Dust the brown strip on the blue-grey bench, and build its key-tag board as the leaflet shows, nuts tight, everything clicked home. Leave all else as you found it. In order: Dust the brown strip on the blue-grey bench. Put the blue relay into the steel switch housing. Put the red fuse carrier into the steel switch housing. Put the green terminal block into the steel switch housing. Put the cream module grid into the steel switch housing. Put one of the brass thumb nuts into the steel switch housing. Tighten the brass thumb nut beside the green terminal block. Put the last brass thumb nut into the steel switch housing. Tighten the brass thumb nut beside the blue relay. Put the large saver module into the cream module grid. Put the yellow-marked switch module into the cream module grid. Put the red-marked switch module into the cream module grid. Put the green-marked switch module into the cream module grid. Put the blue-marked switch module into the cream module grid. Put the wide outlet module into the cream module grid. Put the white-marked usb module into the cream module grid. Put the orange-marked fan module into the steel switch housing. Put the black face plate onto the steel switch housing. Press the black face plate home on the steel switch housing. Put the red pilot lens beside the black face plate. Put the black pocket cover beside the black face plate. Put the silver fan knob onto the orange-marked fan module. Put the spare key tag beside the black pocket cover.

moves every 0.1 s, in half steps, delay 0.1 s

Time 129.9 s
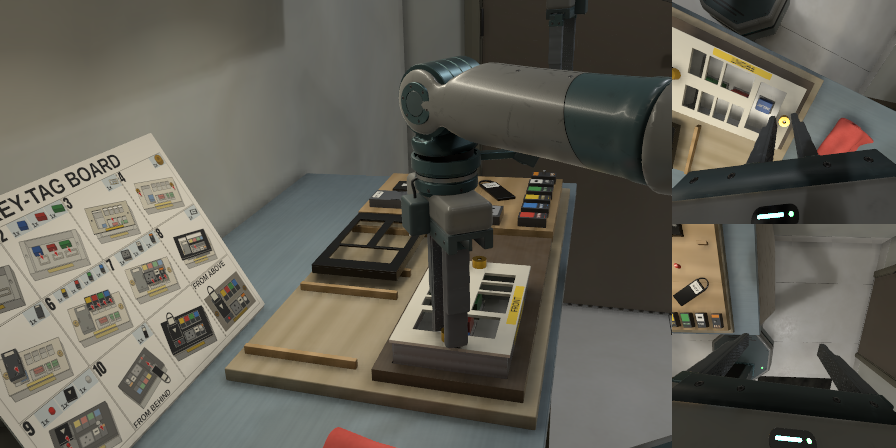C521 R618562614500600500548500588128e691516653 L524595415501600500530500404027e580529352

L504498500500350502500
L504498500500348500500
L502498500500348500500
L502498500500378500500
L502498500500424500473
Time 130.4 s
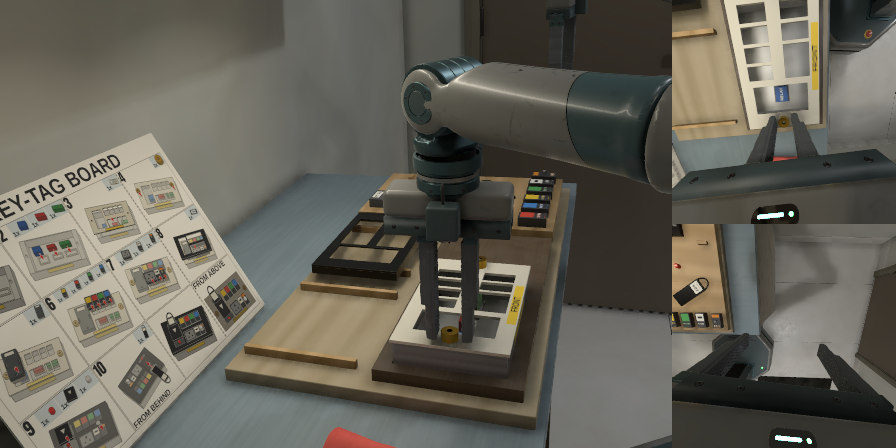C521 R618562614500600500548500588128e691516653 L524596416500600500598500478027e580529351

L502496500500466500500
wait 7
L504494500
hold
hold
L504494500500546500500
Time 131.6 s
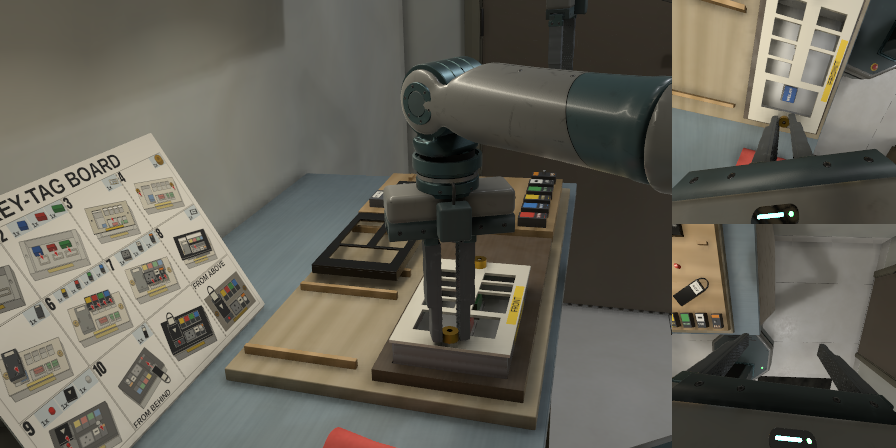C521 R618562614500600500548500588128e691516653 L524596416500600500600500501018e580529351

L504494500500592500500
L504494500500630500500
L504494500500644500500
L504496500500648500500
L502496500500648500500
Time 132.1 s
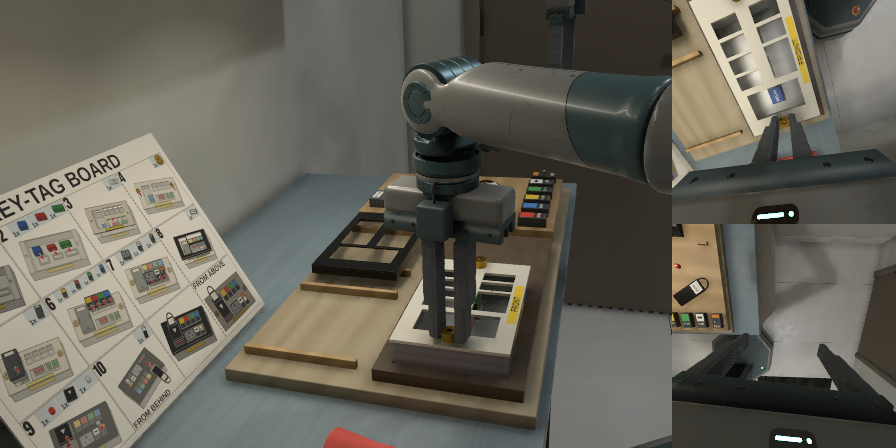C521 R618562614500600500548500588128e691516653 L524595415500600500578500438018e580529351

L502496500500648500500
L502496500500648500500
L502496500500650500500
L502496500500650500500
L502496502500650500500
